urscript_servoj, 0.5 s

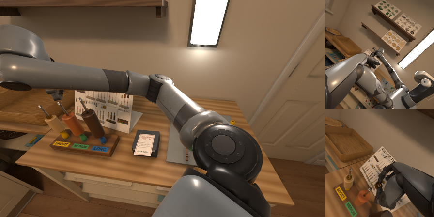R joints 77 44 -50 98 50 -107 95, 653 -99 307, 7 13 -99, 80 -59 -2, 6, tips 17 29 107, 25 60 109, 6 45 63, -14 42 56. L joints 17 60 68 114 -38 102 -105, 169 296 546, -27 -93 -24, -96 28 -1, 96, tips 17 13 122, 29 -106 123, 6 -107 125, -18 -107 121. Torso joints 579. Base. Head -49 40. Camera 106 -63 564, 50 -58 -64, -76 -65 0
servoj([1.3409, 0.7613, -0.8653, 1.7087, 0.8769, -1.8699, 1.6544]) # right
rq_move(238) # right
set_thumb([0.017, 0.029, 0.107]) # right
set_index([0.025, 0.060, 0.109]) # right
set_middle([0.006, 0.045, 0.063]) # right
set_ring([-0.014, 0.042, 0.056]) # right
servoj([0.2905, 1.0505, 1.1821, 1.9831, -0.6702, 1.7805, -1.8251]) # left
rq_move(0) # left
set_thumb([0.017, 0.013, 0.122]) # left
set_index([0.029, -0.106, 0.123]) # left
set_middle([0.006, -0.107, 0.125]) # left
set_ring([-0.018, -0.107, 0.121]) # left
set_torso([0.579])
set_base([0.000, 0.000, 0.0000])
set_head([-0.8619, 0.6962])

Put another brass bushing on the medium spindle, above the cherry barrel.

servoj([1.3545, 0.7298, -0.8799, 1.6779, 0.8662, -1.8639, 1.6627]) # right
rq_move(255) # right
set_thumb([0.020, 0.039, 0.103]) # right
set_index([0.024, 0.047, 0.101]) # right
set_ring([-0.013, 0.042, 0.057]) # right
servoj([0.2900, 1.0494, 1.1824, 1.9827, -0.6704, 1.7810, -1.8256]) # left
set_base([0.000, 0.000, -0.0004])
set_head([-0.8635, 0.6954])
